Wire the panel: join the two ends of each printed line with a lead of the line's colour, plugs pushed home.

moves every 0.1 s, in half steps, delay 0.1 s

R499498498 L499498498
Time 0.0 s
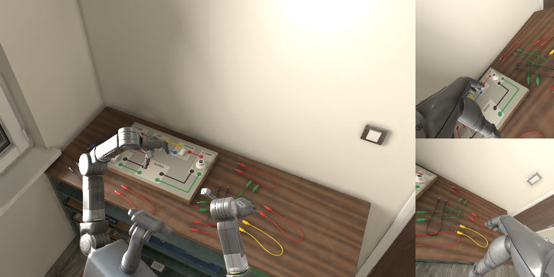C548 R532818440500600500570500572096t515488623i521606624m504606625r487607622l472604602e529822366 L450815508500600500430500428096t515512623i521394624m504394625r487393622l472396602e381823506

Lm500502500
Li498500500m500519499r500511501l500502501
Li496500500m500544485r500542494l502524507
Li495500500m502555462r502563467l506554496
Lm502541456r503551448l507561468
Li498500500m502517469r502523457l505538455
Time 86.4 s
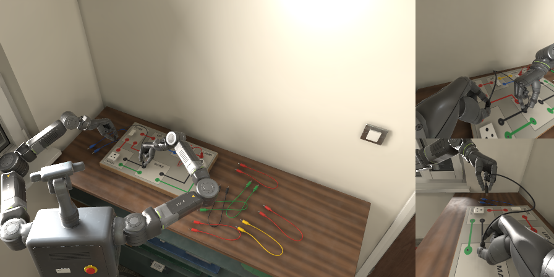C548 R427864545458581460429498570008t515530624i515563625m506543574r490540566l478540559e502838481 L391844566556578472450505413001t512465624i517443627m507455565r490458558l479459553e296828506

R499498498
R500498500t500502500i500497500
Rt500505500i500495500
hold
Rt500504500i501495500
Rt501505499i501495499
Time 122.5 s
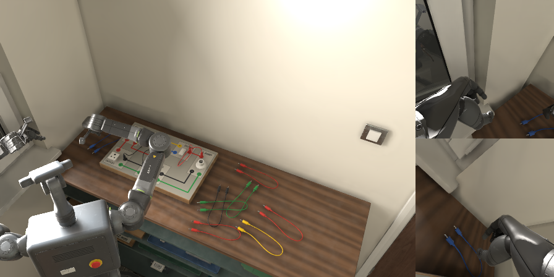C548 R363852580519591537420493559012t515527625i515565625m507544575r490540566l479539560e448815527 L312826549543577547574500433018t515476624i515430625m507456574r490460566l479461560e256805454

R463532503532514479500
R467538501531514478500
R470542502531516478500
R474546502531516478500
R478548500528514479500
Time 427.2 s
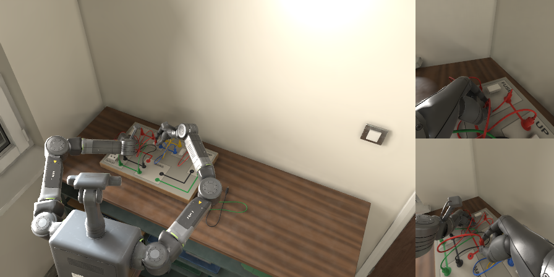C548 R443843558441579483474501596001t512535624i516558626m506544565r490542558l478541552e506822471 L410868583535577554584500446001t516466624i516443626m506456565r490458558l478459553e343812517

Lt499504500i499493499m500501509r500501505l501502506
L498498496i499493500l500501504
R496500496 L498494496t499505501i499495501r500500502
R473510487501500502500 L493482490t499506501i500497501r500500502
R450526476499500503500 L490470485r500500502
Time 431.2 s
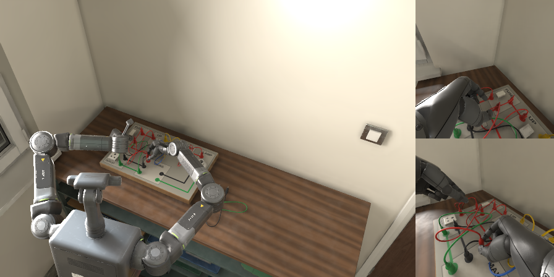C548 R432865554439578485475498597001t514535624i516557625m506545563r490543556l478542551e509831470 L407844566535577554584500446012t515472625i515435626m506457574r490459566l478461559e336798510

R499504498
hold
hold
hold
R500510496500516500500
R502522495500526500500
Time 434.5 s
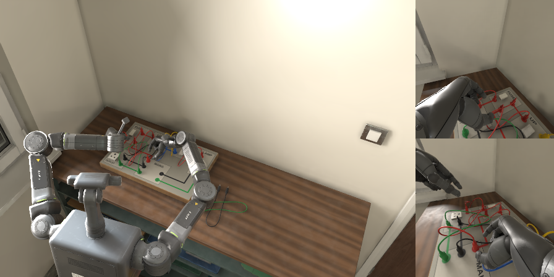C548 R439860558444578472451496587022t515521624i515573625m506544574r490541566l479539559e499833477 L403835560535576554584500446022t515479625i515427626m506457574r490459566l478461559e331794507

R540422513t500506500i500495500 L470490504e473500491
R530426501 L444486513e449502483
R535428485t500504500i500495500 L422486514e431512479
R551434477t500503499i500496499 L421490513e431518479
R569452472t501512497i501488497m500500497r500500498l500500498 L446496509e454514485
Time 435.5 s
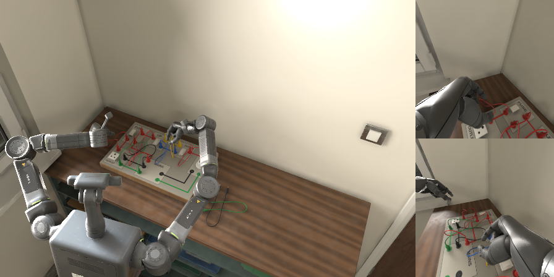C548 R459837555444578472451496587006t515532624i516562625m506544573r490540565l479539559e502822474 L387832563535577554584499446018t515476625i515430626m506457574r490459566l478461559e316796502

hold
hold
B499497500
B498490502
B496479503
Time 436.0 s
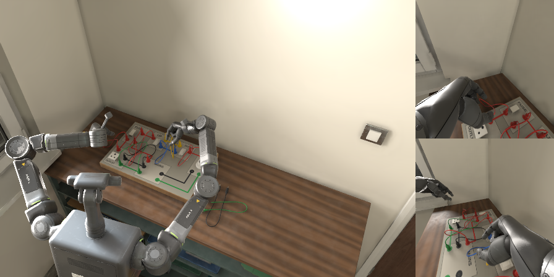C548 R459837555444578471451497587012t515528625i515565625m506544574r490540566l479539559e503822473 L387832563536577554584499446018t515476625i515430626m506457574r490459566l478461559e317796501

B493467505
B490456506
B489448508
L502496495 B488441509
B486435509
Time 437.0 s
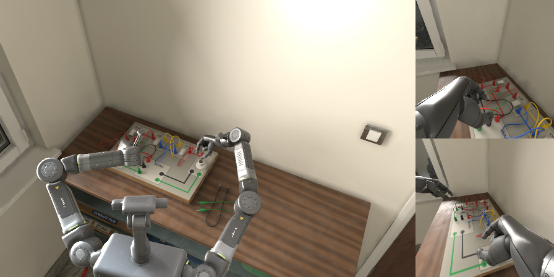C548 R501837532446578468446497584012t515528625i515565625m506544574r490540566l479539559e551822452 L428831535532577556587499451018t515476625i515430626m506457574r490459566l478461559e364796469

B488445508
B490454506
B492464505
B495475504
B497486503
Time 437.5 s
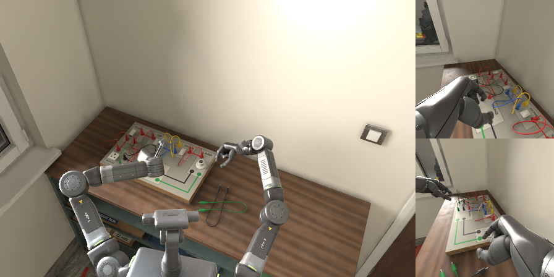C548 R520837522446578467444496583012t515528625i515565625m506544574r490540566l479539559e570822445 L448831524531577556588500453018t515476625i515430626m506457574r490459566l478461559e382796457

hold
hold
hold
hold
hold
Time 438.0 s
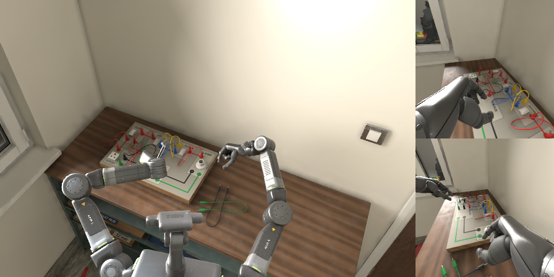C548 R520837522447578467444497582012t515528625i515565625m506544574r490540566l479539559e571822444 L448832523531577556588499453018t515476625i515430626m506457574r490459566l478461559e383796457

hold
hold
R499498498
hold
hold
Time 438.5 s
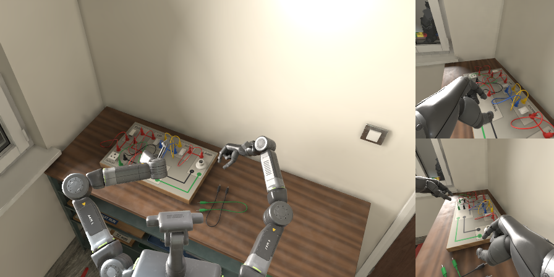C548 R521837522447578467444497583012t515528625i515565625m506544574r490540566l479539559e571822444 L448832523531577556588499453018t515476625i515430626m506457574r490459566l478461559e383796457

hold
R495498489506486495500 L496500491500514500500
R488500481512474487500 L488504486500530500500
R481500476514464484500 L484506481500540500500
R480500474516464483500 L482508482502542499500
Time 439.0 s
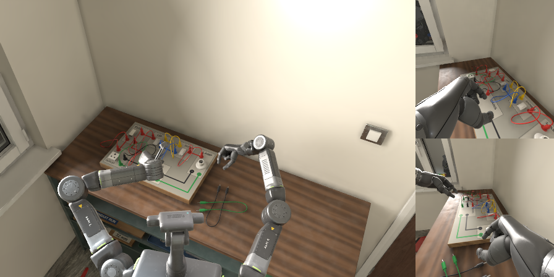C548 R519838519456583465433496574012t515528625i515565625m506544574r490540566l479539559e567820446 L447833521539577551580499440018t515476625i515430626m506457574r490459566l478461559e376800453

R483500475517462485500 L486510485502542499500
R486502476518462487500 L488512486500542500500
R486502476517462489500 L491514487501540502500e453534465
R486504476520464490500 L492516488500540500500e455534464
R487502473521464492500 L491518491500540500500e461534466
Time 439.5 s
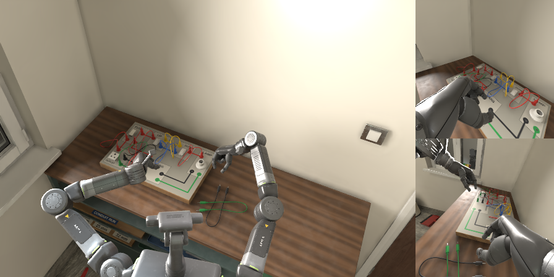C548 R516839515476591467413496550012t515528625i515565625m506544574r490540566l479539559e562818448 L445836518553577536556500417018t515476625i515430626m506457574r490459566l478461559e363809445

R487502473521464492500 L492516493500542500500
R487504473521464492500 L495518494500542500500
R487506475521464494500 L496518496500542500500
R489506474521464496500e505498497 L497520495500540500500
R489506474521464498500 L496520497502538499500
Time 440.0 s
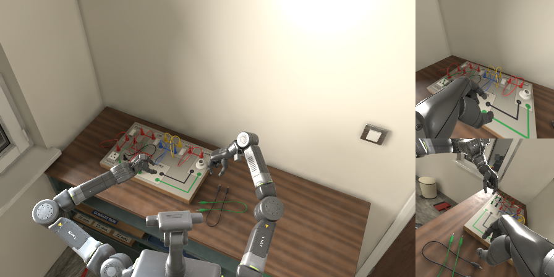C548 R513841510490597479402495521012t515528625i515565625m506544574r490540566l479539559e563819448 L443841516562577516525499403018t515476625i515430626m506457574r490459566l478461559e356817439

R488504472522464500500 L498526496502534499500
R488506472522464500500 L499528498502528499500
R489508474521464501500 L499520498501516502500
R492510475521464503500
R492510475521464505500
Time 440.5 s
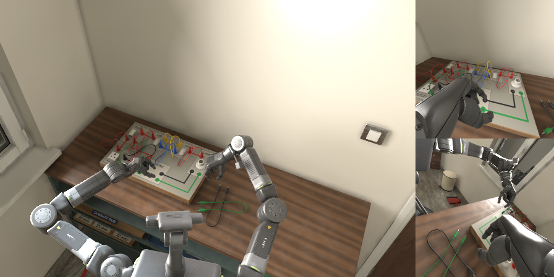C548 R510843505495600495401494490012t515528625i515565625m506544574r490540566l479539559e566820446 L443846516564577504506500400018t515476625i515430626m506457574r490459566l478461559e354820437

R492508475521464505500 L503498496500500500500
R490510476521464507500
R490510476521464507500e512514496
R493512477521464510500e513514496
R495512476519464511500
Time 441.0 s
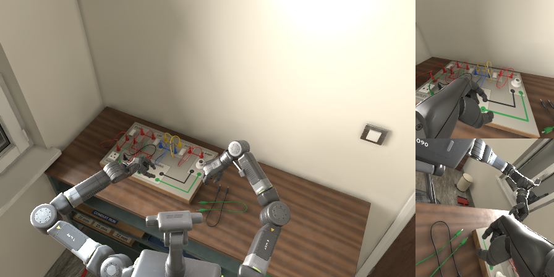C548 R507845500489599511408494460012t515528625i515565625m506544574r490540566l479539559e569824445 L443847516564576504506500400018t515476625i515430626m506457574r490459566l478461559e354820437

R495514476518464513500
R494514479518464513500
R495514480516464514500
R495516480516462514500
R496516479514464515500
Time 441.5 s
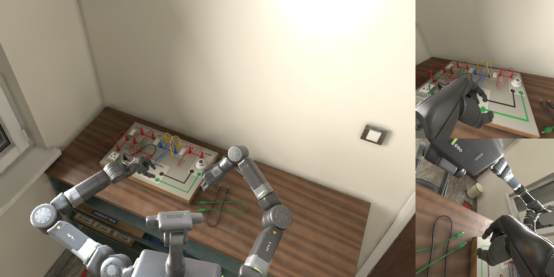C548 R505849496473595519425492434012t515528625i515565625m506544574r490540566l479539559e572830445 L443847516564577504506500400018t515476625i515430626m506457574r490459566l478461559e354820437

R496518482515464517500
R496518484513464518500e498524501
R496520484512464519500e496524502
R496520484510464520500e493524504
R497520486508464521500
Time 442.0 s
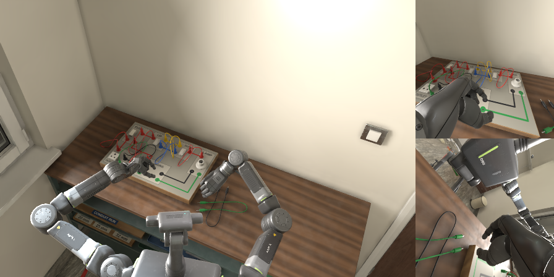C548 R503854492454587519449491414012t515528625i515565625m506544574r490540566l479539559e572837445 L443847516564577504506500400018t515476625i515430626m506457574r490459566l478461559e354820437

R498520487508464521500
R499522489508464521500
R499524489506464521500
R500522491505464522500
R498524492502464521500
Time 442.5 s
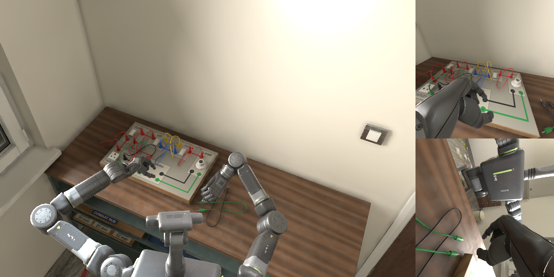C548 R502859490436576507478490403012t515528625i515565625m506544574r490540566l479539559e567843447 L443847516564577504506500400018t515476625i515430626m506457574r490459566l478461559e354820437

R499524494502464521500e464510513
R497526495501466520500e469488513
R500524496501468520500e478456513
R502532495498476514500e485458510
R502548495e491486504
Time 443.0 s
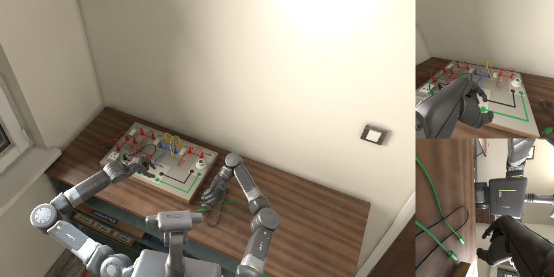C548 R501865488425565489506490401012t515528625i515565625m506544574r490540566l479539559e561839449 L443847516564577504506500400018t515476625i515430626m506457574r490459566l478461559e354820437

R499548494499496503500
hold
hold
hold
R499516498502500499500 L501496497
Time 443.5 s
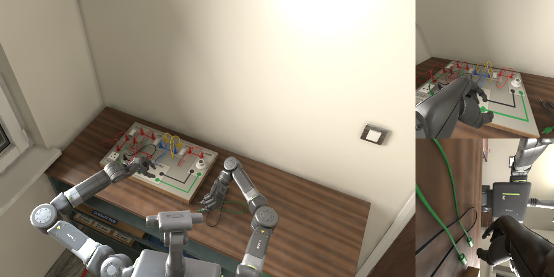C548 R500871488424564487508489401012t515528625i515565625m506544574r490540566l479539559e561841449 L443846516564577504506500400018t515476625i515430626m506457574r490459566l478461559e354820437

R499532498
R498540496
R501532497
R501524497
R501516497
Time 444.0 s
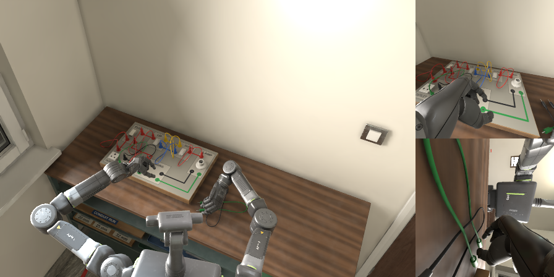C548 R500879488424564487508490401012t514528625i515565625m506544574r490540566l479539559e560845449 L443846516564577504506500400018t515476625i515430626m506457574r490459566l478461559e354820437

R501508497t501500500
hold
Rt505500500
hold
Rt506499500
Rt504504500i500496500
hold
Ri500496500
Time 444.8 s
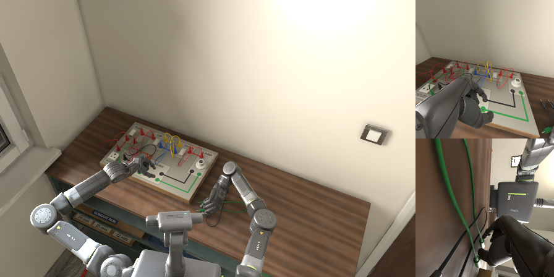C548 R500880488424564488508490401010t511529624i515564625m506544574r490540566l479539559e560846449 L443846516564577504506500400018t515476625i515430626m506457574r490459566l478461559e354820437

Rt503505500i500496500
Rt504505500i501496500
Ri501495500
Rt504505500i501495500
Ri500494500
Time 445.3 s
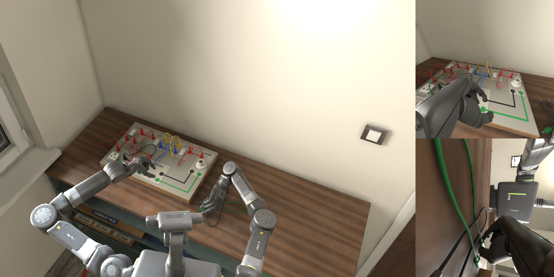C548 R500880488424564487508490401003t512533624i516559626m506544574r490540566l479539559e560846449 L443846516564577504506500400018t515476625i515430626m506457574r490459566l478461559e354820437

Rt503505499i501494498
Rt504515495i503484493m500500498r500500498l500500498
Rt506525489i505475487m500500497r500500497l501500497
Rt506527488i506473486m500500497
R501490497i505472487m500500497r500500497l501501497
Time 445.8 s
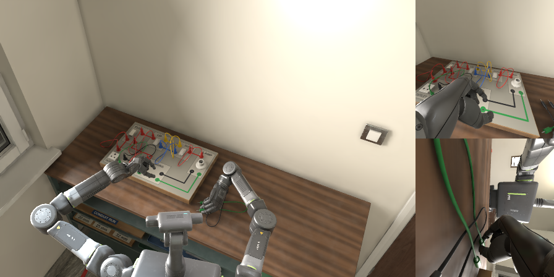C548 R500880488424564487508490401000t512536624i516557625m506544572r490540564l479539557e560846449 L443846516564577504506500400018t515476625i515430626m506457574r490459566l478461559e354820437

R502470499502502499500i505473487m500500497r500500497
R504438498502508504500m500500497l500500498e521470496
R505412497503518510500t504519493i503480491m500500497r500500497l500500498e543464487
R509396496503528514500t503511497i501487495m500500497l500500498e558476478
R511390499503534519500t503512496i501486494m500500497r500501497l500501498e562492471
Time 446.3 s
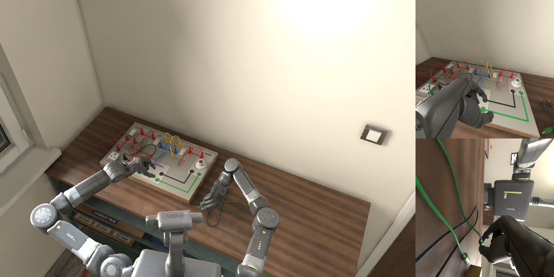C548 R500868488421562494501491400000t512536624i517557626m506544567r490540560l479540554e567840447 L443846516564576504506500400018t515476625i515430626m506457574r490459566l478461559e354820437

R513386503504536521500t504516495i502483493m500500497l500501498e557500471
R514384506506536521500t504520493i503481492m500500497r500501498e552502470
R514384506508538521500t505523491i504479491m500501498r500501499l500501499e545504473
R517384507510538520500t505526489i505477489e538500474
R518386509510536520500t505528488i505474487r499501499e537490475
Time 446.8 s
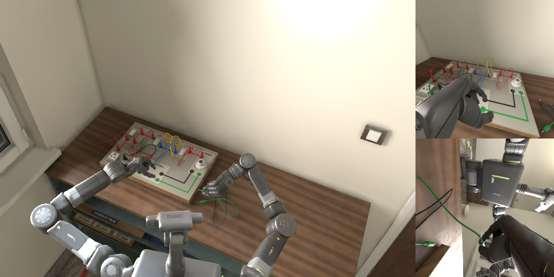C548 R503841491415548521473494404001t513535624i516556625m506545563r490542557l478541551e579840440 L443846516564576504506500400018t515476625i515430626m506457574r490459566l478461559e354820437

R519386511510536520500m500500499r499501499e535480476
R517386512512536519500r500501499e533474477
R517386512513536518500e530470476
R517388512515536517500e527468478
R516386510515536517500t505524490i504477489e523464479
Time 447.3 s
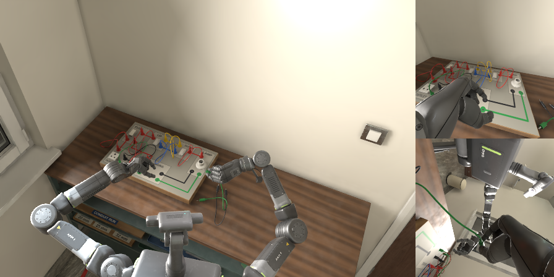C548 R507814495420533550446497416000t512535624i517556625m506545562r490543556l478542551e587834434 L443846516564577504506500400018t515476625i515430626m506457574r490459566l478461559e354820437

R516386510516536514500t505526489i504475488e518462482
R516386510516536514500t505519493i503482492e517458480
R513386509518536513500t504516495i502485494e513452482
R510386506519536511500t504512496i502488496
R507386505516532510500t504516495i503485495
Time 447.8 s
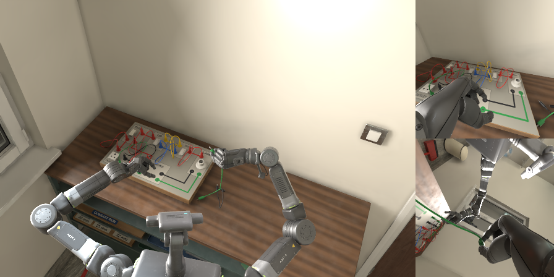C548 R511786499435516575424499435001t513535624i516556625m506545562r490543556l478542551e591823430 L443846516564577504506500400018t515476625i515430626m506457574r490459566l478461559e354821437

R507388505513524507500t503519493i503483493
R506396504t503521492i503479491e477440503 L515500490
R505406502504506503500t503524491i503477489e471436505 L542504477
R504420500t504526489i503475487 L571510460500502500500
R504434498t506526488i501474486 L590514452
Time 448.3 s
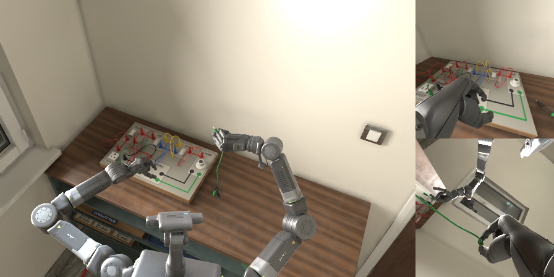C548 R512762501446509584416500446000t511536623i520556626m506545562r490543556l478542551e586809430 L447847513564577504506500400018t515476625i515430626m506457574r490459566l478461559e355819439

R504460496t510525489 L601522447e539476547
R503494496t512522491i502478489 L606524449e548474556
R504530498t512515496i502486495 L607526451e561474563
R502556499t512511497i501490496 L605530454e570482568
R502570499 L598536460500502500500e573486566
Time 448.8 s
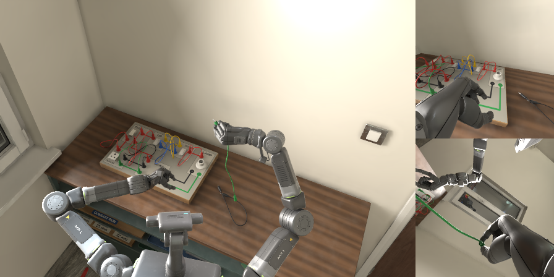C548 R513759501446508584416500446000t510536623i517556626m506545562r490543556l478542551e586809430 L471853502564577504505500400018t515476625i515430626m506457574r490459566l478461559e368813452

R501578497 L590538466
R501566497t502512496 L578538477
R500552496e519534493 L566540485
R500528496t499512496e511516495 L546530493
R498512496e506506495 L522516495
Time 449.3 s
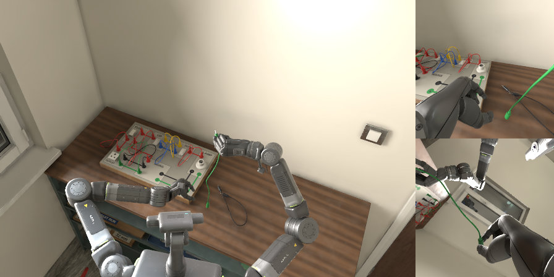C548 R513774501447508584416500446001t517535624i516557625m506545562r490543556l478542551e591819428 L490863496564577503504500400018t515476625i515430626m506457574r490459566l478461559e383815465

hold
hold
hold
Rt499512496i502487495
hold
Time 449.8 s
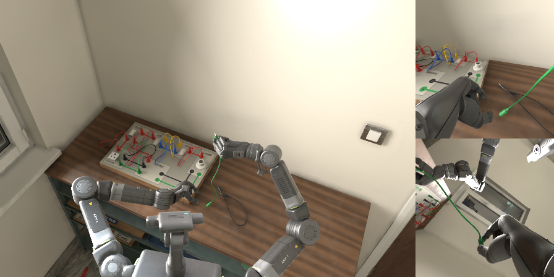C548 R513775501446508584416500446001t516535624i516557625m506545562r490543556l478542551e591819428 L492864495564577503505500400018t515476625i515430626m506457574r490459566l478461559e384815465

R499498498
R499498498 L498498501
hold
hold
hold
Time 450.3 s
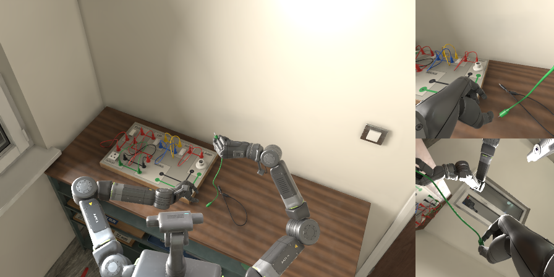C548 R513775501446508584416500446001t513535624i516557625m506545562r490543556l478542551e591819428 L492864496564577503505500400018t515476625i515430626m506457574r490459566l478461559e384815465

R499498498
hold
hold
hold
hold
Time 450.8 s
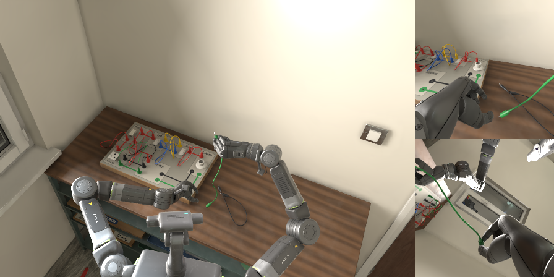C548 R513775501446508584416500446001t513535624i516557625m506545562r490543556l478542551e591819428 L491864496564577503505500400018t515476625i515430626m506457574r490459566l478461559e384815465

hold
hold
L507502496497506513500t500502500i500498500
L515508495497510526500t500503500i500497500
L524510495497514535500e555456517
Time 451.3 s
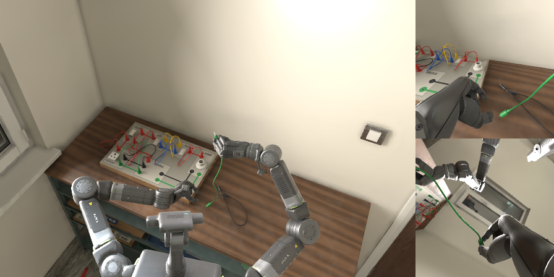C548 R513775501446508584416500446001t513535624i516557625m506545562r490543556l478542551e591819428 L492865495561579501502499400019t515477625i515429626m506457574r490459566l478461559e387813466

L524512495497516535500e560456512
L524510495497516535500
Rt500513496 L524512495497516535500
L524510495500516536500
L524510495502516535500
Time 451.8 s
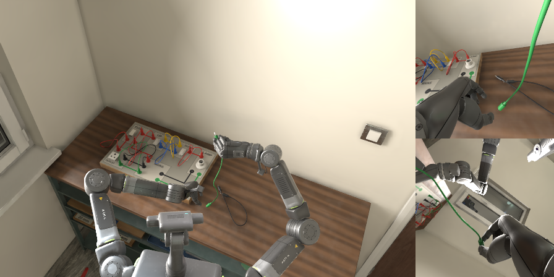C548 R513775501446508584416500446001t512535624i516556625m506545562r490543556l478542551e591819428 L497869494535593493490496401022t515479625i515427626m506457574r490459566l478461559e402804469

L526510494502516535500
L526512494502514530500
L528516493502510521500e561490505
L528516493e543498505
L517512494e529502504
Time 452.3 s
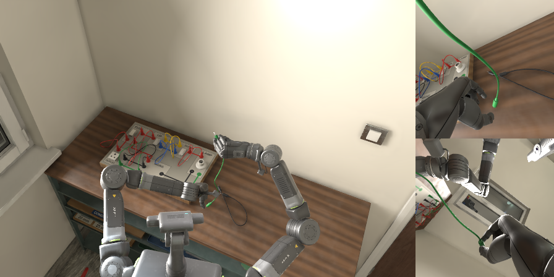C548 R513776501446508584416500446001t511535624i516556625m506545562r490543556l478542551e591819428 L503872493511599492480494402022t515479625i515427626m506457574r490459566l478461559e416800470

L507502496
hold
hold
Rt504513496i502488496
hold
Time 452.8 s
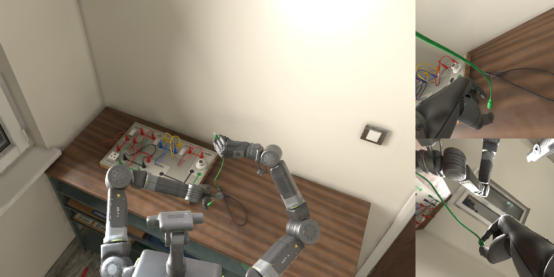C548 R513775501446508584416500446001t511535624i516556625m506545562r490543556l478542551e591819428 L504873493511599492480495402022t515479625i515427626m506457574r490459566l478461559e418800471

Lt501496500i500504500
L505504502495498503500t501492499i501507499r500500499
L513508503492494506500t500496500i500503500r500501500
L513508500492496506500t500495500i500506500
Lt499496500
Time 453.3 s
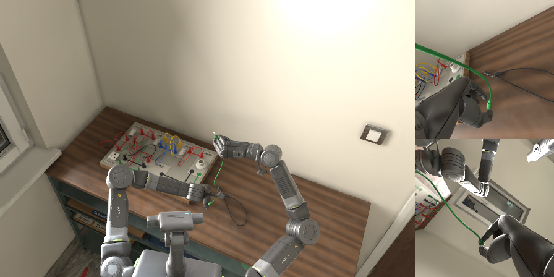C548 R513775501446508584416500446001t512534624i516556625m506545562r490543556l478542551e591819428 L506875493509599489483491402014t515473625i516432626m506457574r490460566l478461559e421801471

Lt500495500i500506500
Lt500495500i500506500
Lt500495500i500506500r500499500
Lt500495500i501506500
Lt500495500i501507500
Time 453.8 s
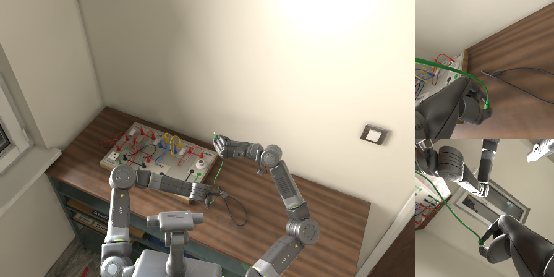C548 R513775501446508584416500446001t512534624i516556625m506545562r490543556l478542551e591819428 L506875493508599488483490402003t515467625i516440626m506457574r490460566l478461559e421801471

Lt500494498i501508498
Lt502483493i503517492m500500497r500500497l501499498
L497498499t503473488i505526487
Lt504472487i505526486m500500497r500500497l501499497
Lt504472488i505527487m500500497r500500497
